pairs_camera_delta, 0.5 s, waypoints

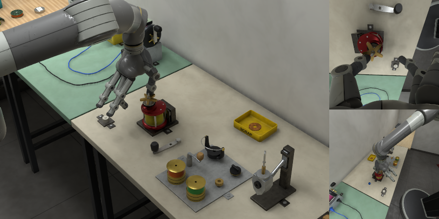R -88 -41 1782, 4 80 59, -79 39 -48, 78, tips 0 -51 176, 30 125 157, 0 51 178, -30 124 157. Camera 1159, -4 -80 -60

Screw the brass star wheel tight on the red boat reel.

position x=+17 y=+24 z=-30 rotation rx=+0.2 ry=+0.2 rz=-0.1 grip=+3 thumb thumb_x=+0 thumb_y=-3 thumb_z=+0 index index_x=+0 index_y=-1 index_z=+0 middle middle_x=+0 middle_y=-1 middle_z=+0 ring ring_x=+0 ring_y=+0 ring_z=+0
